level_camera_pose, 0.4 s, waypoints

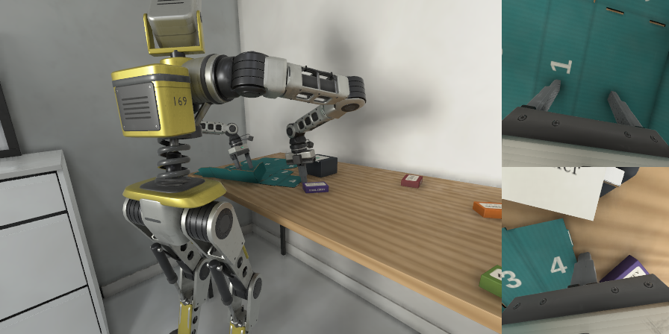R 202 313 938, 14 99 -9, 84 -16 -52, 0. L -46 309 1165, 29 94 -18, -53 0 -85, 89. Base. Camera 326, -2 25 97, 100 6 0
R551578485514599491584484448000 L489577541529594482447500415089 B500500500

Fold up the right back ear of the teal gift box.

R548578487513599492584484448000 L488580541529594482447500415090
